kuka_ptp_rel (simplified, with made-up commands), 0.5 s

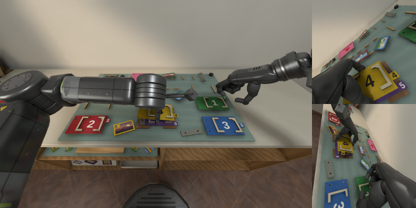R joints 113 74 -77 115 107 -73 -7, 455 -267 146, -1 1 -100, 64 77 0, 18, tips 17 24 106, 17 70 108, 6 44 74, -10 40 66, -21 39 59. L joints 105 19 -84 118 59 -99 95, 468 -8 66, 0 -2 -100, -100 -1 0, 86, tips 15 6 124, 23 -96 127, 6 -94 125, -10 -43 56, -22 -42 51. Torso joints 148. Base. Head 0 36. Camera 190 -2 420, 66 0 -75, 0 -100 0

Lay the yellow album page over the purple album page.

R: PTP_REL {A1 -0.03, A2 0.06, A3 0.00, A4 -0.05, A5 0.05, A6 0.02, A7 -0.11}
R: GRIP(18.8)
L: PTP_REL {A1 -0.67, A2 0.59, A3 -0.92, A4 0.46, A5 -1.02, A6 1.59, A7 0.25}
L: GRIP(71.6)
